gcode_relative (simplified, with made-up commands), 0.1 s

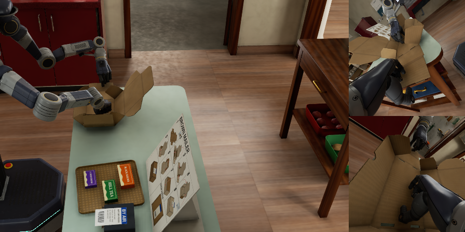R 497 -31 742, 1 1 -100, 26 97 1, 34, tips 16 13 109, 15 81 110, 6 43 74, -10 40 66, -22 39 59. L 504 265 737, 3 -21 -98, -16 96 -21, 26, tips 16 -18 106, 16 -76 107, 6 -43 74, -10 -40 66, -21 -39 59. Base. Camera 598 -1757 2054, 12 79 -60, 99 -13 4

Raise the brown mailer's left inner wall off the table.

T1 G91 G1 X0.0 Y0.0 Z0.0 A0.0 B0.0 C0.0 S36.9
T2 G91 G1 X0.1 Y-3.8 Z0.1 A0.0 B0.0 C0.0 S26.1
